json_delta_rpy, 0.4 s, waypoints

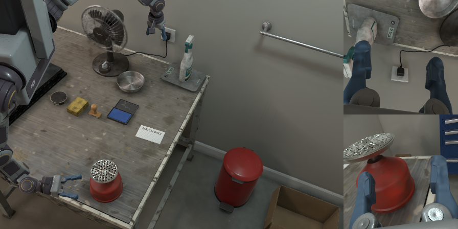R 211 -225 121, 99 11 0, 11 -99 0, 72. L 425 467 364, 4 11 -99, -94 35 0, 72. Base. Camera 550 -862 1322, -1 66 -75, 99 9 7

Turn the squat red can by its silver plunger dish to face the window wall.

{"right": {"position": {"x": 30.6, "y": 59.4, "z": -6.1}}, "left": {"position": {"x": -0.2, "y": 0.2, "z": 0.2}}, "base": {"forward": 0.2, "left": 0.1, "turn_left": 0.0}}
